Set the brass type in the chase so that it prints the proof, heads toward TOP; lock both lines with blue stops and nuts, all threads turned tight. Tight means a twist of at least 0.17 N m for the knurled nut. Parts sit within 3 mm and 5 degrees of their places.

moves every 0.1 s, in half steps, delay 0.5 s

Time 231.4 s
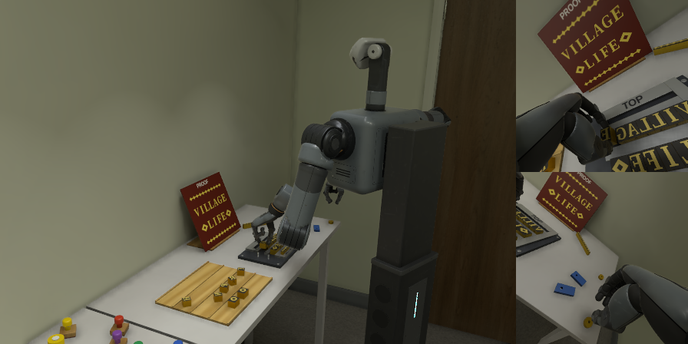C516 R586675754498600501410498544016t517531624i525563625m506563625r487541567e680577721 L507693677507600497598492479011t516473624i525436625m506455563r486457556e527643583

L503508503505500509500
L503510500505500512500t504489497
L504510498505500512500
L503508500504500508500
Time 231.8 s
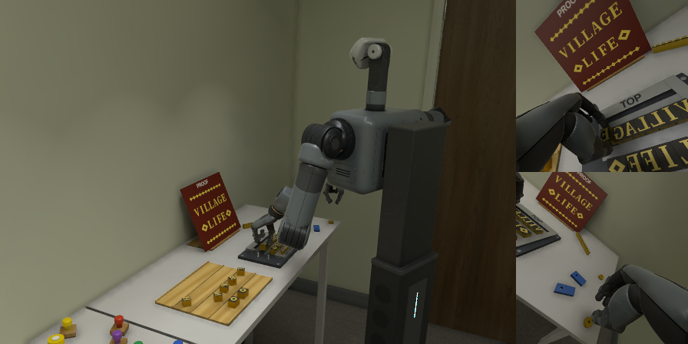C516 R586675754498600501410498544016t517531624i525563625m506563625r487541567e680577721 L507696677507600497598493479011t516473624i525437625m506455563r486457556e528643583

hold
hold
L500500500
hold
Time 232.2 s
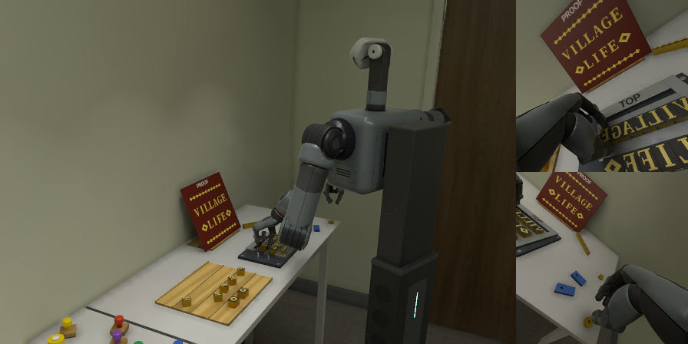C516 R586674754498600501410498544016t517531624i525563625m506563625r487541567e680577721 L508697677500600500598500479011t517474624i525437625m506455563r486457556e528643582

hold
hold
hold
hold
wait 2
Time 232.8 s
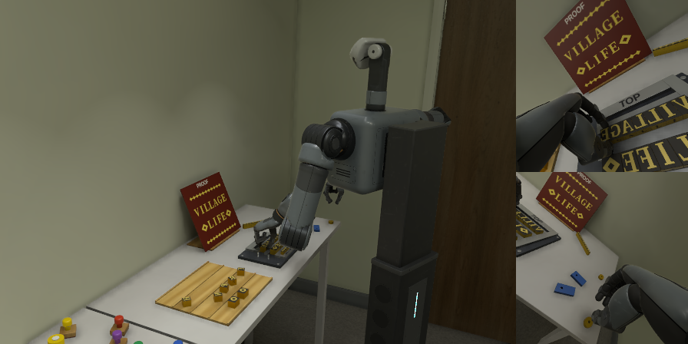C516 R586675754498600501410498544016t517531624i525563625m506563625r487541567e680577721 L508698677497600501598503479011t517474623i525437625m506455563r486457556e528643582

Lt502492498i499507498
Lt501497500i500502500
Lt500501500i500499500
Lt500501500i500499500
Lt500502500i500498500
Lt500502500i500498500
hold
Lt501502500
hold
Lt501502500
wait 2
L500484500t500502500
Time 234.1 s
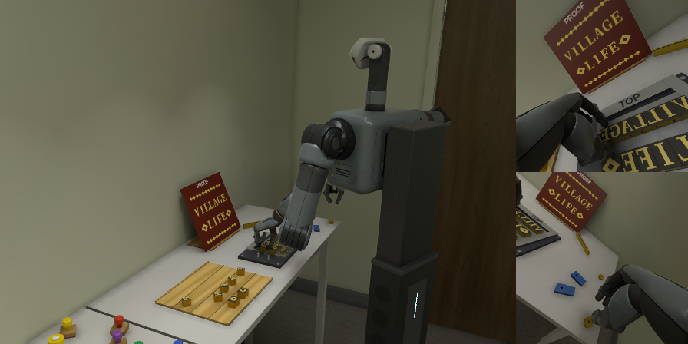C516 R586675754498600501410498544016t517531624i525563625m506563625r487541567e680577721 L508698677498600501598503479016t516476623i525434625m506455563r486457556e528643582

L498464499
L491440489t499500500i500499500m500501503r500501502
L478428474t499498500i500498500m500500506r500502506
L457442448m500500506r500503507e480482449
L440466429m500500506r500502506e474470428
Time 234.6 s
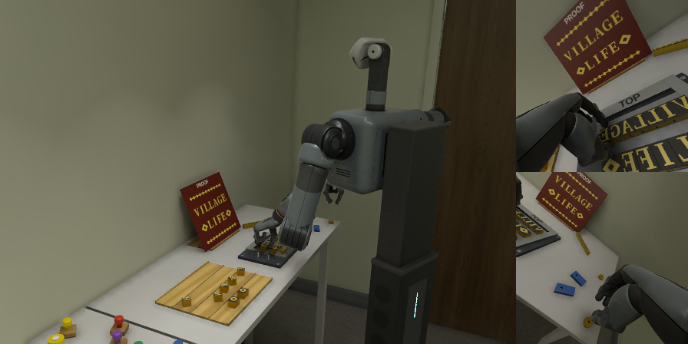C516 R586675754498600501410498544016t517531624i525563625m506563625r487541567e680577721 L508697677498600501598503479017t517477623i525433625m506455563r486457556e528643582

L428482418m500500505r500500505e477462418
L426488417502502501500m500501505e483458418
L428490418e484452419
L428490418r500500501e488446424
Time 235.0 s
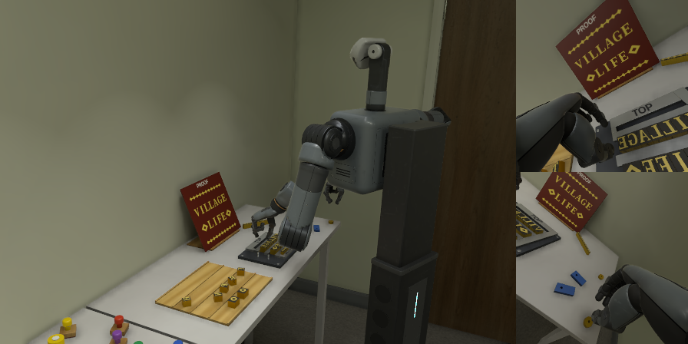C516 R586675754498600501410498544016t517531624i525563625m506563625r487541567e680577721 L505684674498600502598503479017t517477623i525432625m506456567r487459560e528642579

L428490418m500500501e491442430
L429492417e494442435
L429490417e498440441
L428490418499500502500e501440446
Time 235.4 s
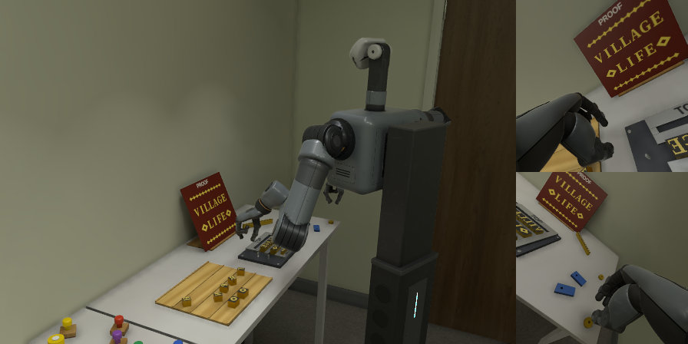C516 R586675754498600501410498544016t517531624i525563625m506563625r487541567e680577721 L489681656498600502598503478016t516476623i525432625m506456573r487460566e523635562

L428490418e503442453
L428490418e503444459
L429490417e502444463
L428490418
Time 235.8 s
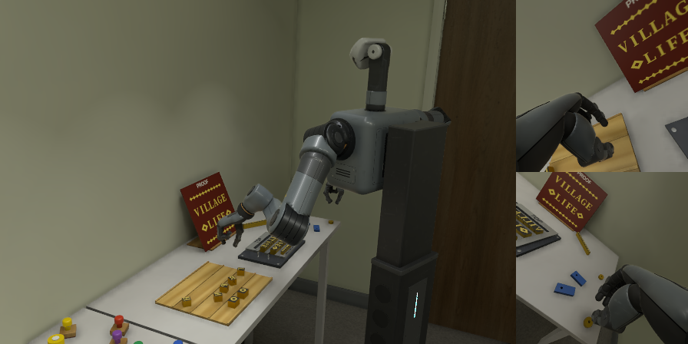C516 R586675754498600501410498544016t517531624i525563625m506563625r487541567e680577721 L474679638498600502598503478016t516476623i525432625m506456575r487460566e521623546

L431492421
L437492429499502502500
L454494446e496468489
L471496466500500500500
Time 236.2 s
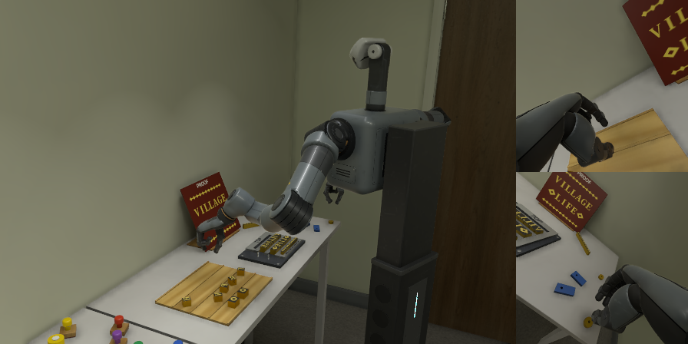C516 R586675754498600501410498544016t517531624i525563625m506563625r487541567e680577721 L458677621497600502598503478016t516476623i525432625m506456575r487460566e521610536

L487498484
L495498496
hold
hold
